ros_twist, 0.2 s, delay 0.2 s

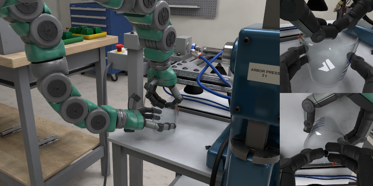R 826 -40 88, 24 5 -97, -22 98 0, 3, tips 0 -12 129, 12 6 129, -12 9 131. L 823 -36 41, 93 -30 -23, -31 -95 0, 74, tips 0 49 145, 12 -42 147, -12 -42 147. Camera 191 -585 445, 65 68 -35, 72 -69 0

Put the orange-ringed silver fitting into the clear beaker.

right_twist: {linear: {x: 0.006, y: 0.023, z: 0.045}, angular: {x: 0.28, y: -0.29, z: -0.11}}
right_gripper: {position: 0.029}
right_thumb: {thumb_x: 0.000, thumb_y: -0.057, thumb_z: 0.000}
right_index: {index_x: 0.000, index_y: 0.064, index_z: 0.005}
right_middle: {middle_x: 0.000, middle_y: 0.054, middle_z: 0.000}
left_twist: {linear: {x: 0.000, y: -0.002, z: 0.000}, angular: {x: 0.00, y: 0.00, z: 0.00}}
left_gripper: {position: 0.059}
left_thumb: {thumb_x: 0.000, thumb_y: 0.000, thumb_z: 0.000}
left_index: {index_x: 0.000, index_y: 0.000, index_z: 0.000}
left_middle: {middle_x: 0.000, middle_y: 0.000, middle_z: 0.000}
